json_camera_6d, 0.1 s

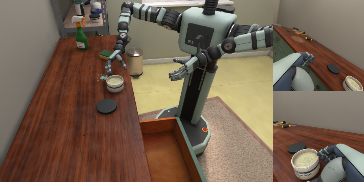R -100 -111 929, 35 92 -16, -90 28 -33, 72, tips 13 -3 104, 18 82 106, 3 81 105, -10 82 102. L 158 -106 786, -90 8 44, 29 -63 72, 81, tips 13 23 96, 18 -102 96, 3 -102 98, -11 -103 94. Camera 1550, 0 -76 -65
{"right": {"position": [-0.100, -0.111, 0.929], "rotation": [0.261, -0.263, -0.929, -0.901, 0.279, -0.332], "gripper": 0.072, "thumb": [0.013, -0.003, 0.104], "index": [0.018, 0.082, 0.106], "middle": [0.003, 0.081, 0.105], "ring": [-0.010, 0.082, 0.102]}, "left": {"position": [0.158, -0.106, 0.786], "rotation": [-0.332, -0.770, -0.545, 0.292, -0.633, 0.717], "gripper": 0.081, "thumb": [0.013, 0.023, 0.096], "index": [0.018, -0.102, 0.096], "middle": [0.003, -0.102, 0.098], "ring": [-0.011, -0.103, 0.094]}}

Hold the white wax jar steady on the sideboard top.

{"right": {"position": [-0.109, -0.106, 0.924], "rotation": [0.261, -0.263, -0.929, -0.901, 0.279, -0.333], "gripper": 0.081, "thumb": [0.013, -0.011, 0.103], "index": [0.018, 0.090, 0.104], "middle": [0.003, 0.090, 0.105], "ring": [-0.010, 0.090, 0.102]}, "left": {"position": [0.158, -0.105, 0.786], "rotation": [-0.332, -0.770, -0.545, 0.292, -0.633, 0.717], "gripper": 0.081, "thumb": [0.013, 0.023, 0.096], "index": [0.018, -0.102, 0.096], "middle": [0.003, -0.103, 0.097], "ring": [-0.011, -0.104, 0.094]}}
